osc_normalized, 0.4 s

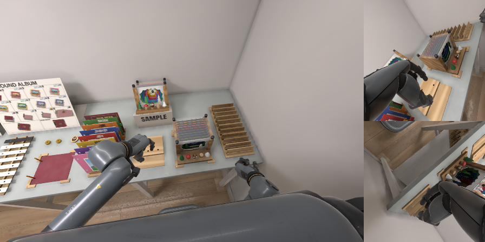R 301 -360 107, 56 -72 -40, 41 66 -63, 15, tips 16 31 123, 25 63 124, 6 62 124, -13 40 66. L 382 108 194, 0 -1 -100, -83 56 -1, 24, tips 17 -18 123, 26 -74 125, 6 -44 75, -13 -40 66. Base. Head -8 55. Camera 122 -10 777, 57 -8 -82, -14 -99 0

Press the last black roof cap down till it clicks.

[0.000, 0.000, 0.000, 0.000, 0.000, 0.000, 0.69, 0.000, 0.000, 0.000, 0.000, 0.000, 0.000, 0.000, 0.000, 0.000, 0.000, 0.000, 0.000, 0.000, 0.009, 0.002, -0.005, -0.007, -0.014, 0.49, 0.000, 0.000, 0.000, 0.000, 0.000, 0.000, 0.000, 0.000, 0.000, 0.000, 0.000, 0.000, 0.000, 0.000, 0.000, 0.000, 0.000]
